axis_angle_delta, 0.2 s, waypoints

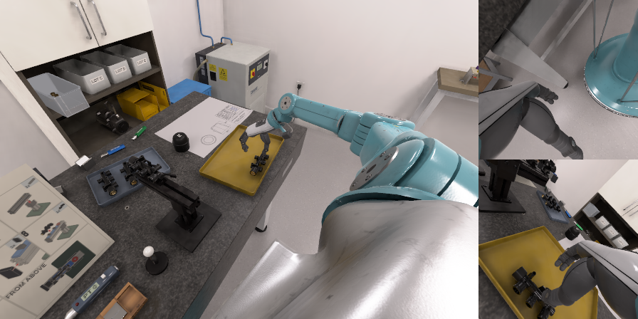R 444 -544 932, 0 1 -100, 89 45 0, 54, tips 15 12 124, 21 81 125, 4 82 125. L 9 325 582, -47 0 -88, -88 0 47, 96, tips 15 12 123, 21 -106 124, 4 -106 125. Base. Head -48 45. Camera 90 -60 1476, 47 -53 -71, -74 -67 0

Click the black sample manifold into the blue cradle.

right position: -0.1 -0.1 -1.2; rotation: -0.99 0.09 0.04 0.2; gripper: 5.4; thumb: 0.0 -0.1 0.0; index: 0.0 0.0 0.0; middle: 0.0 0.0 0.0
left position: 0.0 0.0 0.0
base: 0.0 0.0 0.0
head: -0.1 0.1
